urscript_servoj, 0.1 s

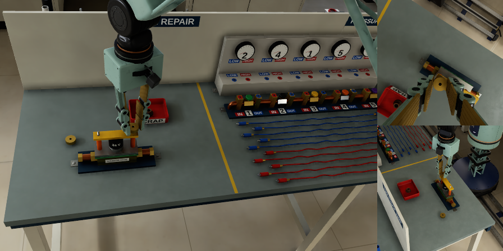R joints -36 43 94 0 43 -168, 701 488 157, 0 0 -100, -40 92 0, 31. Torso joints 157. Camera 5 567 876, 66 -23 -71, -21 -97 12
servoj([-0.6270, 0.7511, 1.6410, 0.0050, 0.7503, -2.9315])
rq_move(211)
set_torso([0.157])

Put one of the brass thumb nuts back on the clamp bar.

servoj([-0.6268, 0.7551, 1.6454, 0.0061, 0.7393, -2.9323])
rq_move(254)
